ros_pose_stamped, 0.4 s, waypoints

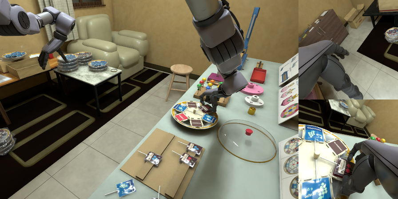R 372 -564 47, -1 5 -100, 97 25 0, 24, tips 15 20 109, 23 74 110, 5 43 69, -11 41 61, -27 39 55. L 568 236 210, 8 -2 -100, 49 -87 6, 96, tips 15 12 123, 26 -105 124, 5 -106 125, -16 -106 122, -40 -102 103. Base. Camera -368 -214 572, 84 -5 -54, -5 -100 3
right_pose: {position: {x: 0.3719, y: -0.5635, z: 0.0470}, orientation: {x: -0.610, y: -0.792, z: -0.017, w: 0.021}}
right_gripper: {position: 0.0242}
right_thumb: {thumb_x: 0.0153, thumb_y: 0.0197, thumb_z: 0.1088}
right_index: {index_x: 0.0234, index_y: 0.0743, index_z: 0.1096}
right_middle: {middle_x: 0.0050, middle_y: 0.0435, middle_z: 0.0690}
right_ring: {ring_x: -0.0115, ring_y: 0.0410, ring_z: 0.0615}
right_little: {little_x: -0.0274, little_y: 0.0388, little_z: 0.0551}
left_pose: {position: {x: 0.5678, y: 0.2360, z: 0.2100}, orientation: {x: 0.967, y: 0.252, z: 0.035, w: 0.020}}
left_gripper: {position: 0.0960}
left_thumb: {thumb_x: 0.0150, thumb_y: 0.0120, thumb_z: 0.1231}
left_index: {index_x: 0.0259, index_y: -0.1054, index_z: 0.1244}
left_middle: {middle_x: 0.0050, middle_y: -0.1062, middle_z: 0.1253}
left_ring: {ring_x: -0.0161, ring_y: -0.1064, ring_z: 0.1217}
left_little: {little_x: -0.0397, little_y: -0.1020, little_z: 0.1032}
base: {forward: 0.0000, left: 0.0000, turn_left: 0.000}

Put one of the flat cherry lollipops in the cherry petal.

right_pose: {position: {x: 0.3710, y: -0.5622, z: 0.0392}, orientation: {x: -0.611, y: -0.792, z: -0.011, w: 0.022}}
right_gripper: {position: 0.0214}
right_thumb: {thumb_x: 0.0155, thumb_y: 0.0217, thumb_z: 0.1084}
right_index: {index_x: 0.0235, index_y: 0.0723, index_z: 0.1088}
right_middle: {middle_x: 0.0050, middle_y: 0.0435, middle_z: 0.0696}
right_ring: {ring_x: -0.0114, ring_y: 0.0411, ring_z: 0.0615}
right_little: {little_x: -0.0272, little_y: 0.0388, little_z: 0.0551}
left_pose: {position: {x: 0.5675, y: 0.2358, z: 0.2099}, orientation: {x: 0.967, y: 0.252, z: 0.035, w: 0.020}}
